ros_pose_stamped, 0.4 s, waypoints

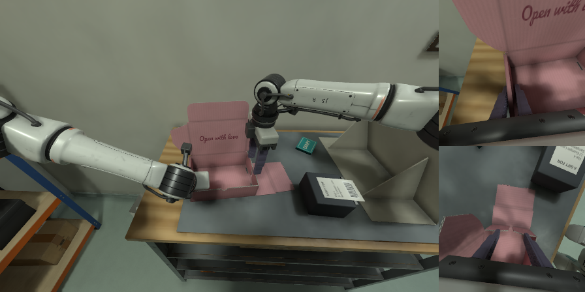R 527 -122 108, 0 0 -100, -99 -10 0, 66. L 496 101 35, 57 6 -82, 10 -100 0, 19. Base. Head 0 42. Camera 153 0 522, 74 0 -67, 0 -100 0
right_pose: {position: {x: 0.5268, y: -0.1221, z: 0.1078}, orientation: {x: 0.742, y: -0.670, z: 0.000, w: 0.001}}
right_gripper: {position: 0.0657}
left_pose: {position: {x: 0.4957, y: 0.1010, z: 0.0349}, orientation: {x: -0.953, y: -0.045, z: -0.299, w: 0.015}}
left_gripper: {position: 0.0191}
base: {forward: 0.0000, left: 0.0000, turn_left: 0.000}
head: {pan: -0.001, tilt: 0.734}

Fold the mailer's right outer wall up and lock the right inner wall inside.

right_pose: {position: {x: 0.5263, y: -0.1220, z: 0.0858}, orientation: {x: 0.743, y: -0.669, z: 0.001, w: 0.001}}
right_gripper: {position: 0.0517}
left_pose: {position: {x: 0.4959, y: 0.1010, z: 0.0347}, orientation: {x: -0.953, y: -0.044, z: -0.299, w: 0.017}}
base: {forward: -0.0002, left: 0.0000, turn_left: 0.000}
head: {pan: -0.008, tilt: 0.728}
